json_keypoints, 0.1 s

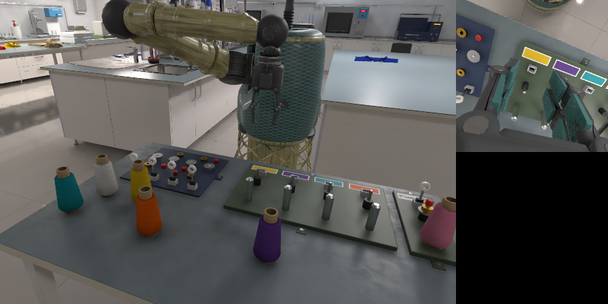R 546 -62 194, 0 0 -100, 13 99 0, 46. Camera 1363 -63 455, -90 -12 -43, -14 99 3
{"arm": {"points": [545.6, -62.6, 314.1, 541.3, -94.9, 193.9, 550.1, -29.2, 194.2]}}

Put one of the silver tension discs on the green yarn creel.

{"arm": {"points": [552.0, -108.0, 285.8, 547.2, -140.2, 165.7, 557.1, -74.6, 166.0]}}
